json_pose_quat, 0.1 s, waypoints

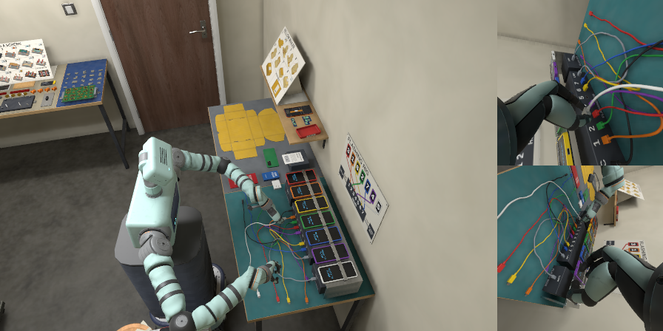R 531 -267 225, 56 -11 -82, 20 98 0, 11, tips 15 23 91, 14 56 92, 6 37 63. L 566 77 115, 47 27 -84, -48 88 1, 4, tips 12 -28 104, 13 -51 105, 6 -38 53. Base. Camera 446 -914 1635, -2 67 -75, 100 -1 -3
{"right": {"position": [0.531, -0.267, 0.225], "rotation": [0.299, 0.096, 0.949, -0.029], "gripper": 0.011, "thumb": [0.015, 0.023, 0.091], "index": [0.014, 0.056, 0.092], "middle": [0.006, 0.037, 0.063]}, "left": {"position": [0.566, 0.077, 0.115], "rotation": [0.273, -0.235, 0.930, 0.075], "gripper": 0.004, "thumb": [0.012, -0.028, 0.104], "index": [0.013, -0.051, 0.105], "middle": [0.006, -0.038, 0.053]}, "base": [0.000, 0.000, 0.000]}

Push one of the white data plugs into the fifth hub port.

{"right": {"position": [0.530, -0.267, 0.225], "rotation": [0.301, 0.099, 0.948, -0.028], "gripper": 0.010, "thumb": [0.014, 0.023, 0.091], "index": [0.015, 0.055, 0.091]}, "left": {"position": [0.606, 0.027, 0.095], "rotation": [0.288, -0.147, 0.945, 0.046], "gripper": 0.000, "thumb": [0.015, -0.048, 0.096], "index": [0.017, -0.031, 0.097]}}
